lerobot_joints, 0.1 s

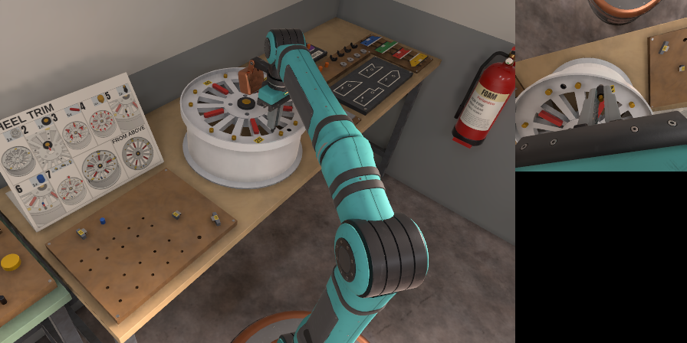R joints 30 -11 99 1 92 -35, 480 -234 232, 1 1 -100, -10 99 1, 11. Base. Camera -105 459 919, 48 -53 -70, -69 -72 8
{"j1.pos": 29.6, "j2.pos": -11.0, "j3.pos": 99.0, "j4.pos": 0.7, "j5.pos": 91.6, "j6.pos": -35.3, "grip.pos": 10, "forward.pos": 0.0, "left.pos": 0.0, "turn_left.pos": 0.0}

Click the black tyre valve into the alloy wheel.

{"j1.pos": 35.3, "j2.pos": -6.9, "j3.pos": 95.7, "j4.pos": 0.2, "j5.pos": 90.9, "j6.pos": -41.1, "grip.pos": 0, "forward.pos": 0.2, "left.pos": 0.0, "turn_left.pos": 0.0}
